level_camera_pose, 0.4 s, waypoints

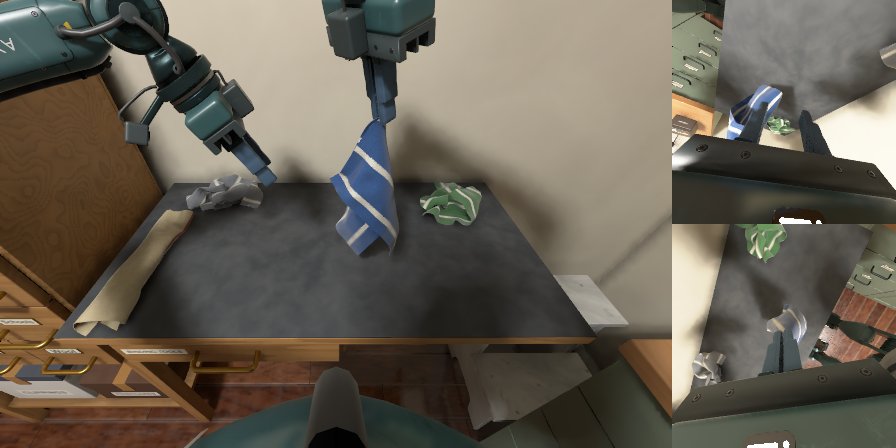R 59 123 348, 22 96 14, 58 -1 -81, 2. L -109 213 363, 45 88 13, -34 4 94, 44. Base. Head 0 42. Camera 1290, 0 67 74, 100 0 0
R515531337522596514558499419002 L473553341545588513466504594044 B500500500 E500500

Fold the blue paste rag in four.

R515531337522596514558499419004 L476553339569572504472521594044
